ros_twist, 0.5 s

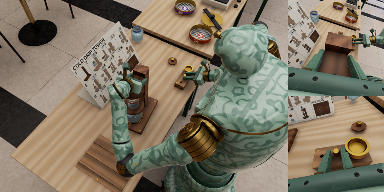R 391 -248 53, 84 21 -50, 24 -97 0, 25. L 471 86 288, 24 -79 -57, -96 -29 0, 63. Base. Camera 16 566 1144, 36 -41 -84, -75 -66 0

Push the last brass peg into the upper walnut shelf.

right_twist: {linear: {x: 0.001, y: 0.000, z: 0.001}, angular: {x: 0.00, y: 0.00, z: 0.00}}
right_gripper: {position: 0.007}
left_twist: {linear: {x: 0.001, y: 0.000, z: -0.001}, angular: {x: 0.00, y: 0.00, z: 0.00}}
left_gripper: {position: 0.049}
cmd_vel: {linear: {x: 0.000, y: 0.000}, angular: {z: 0.000}}
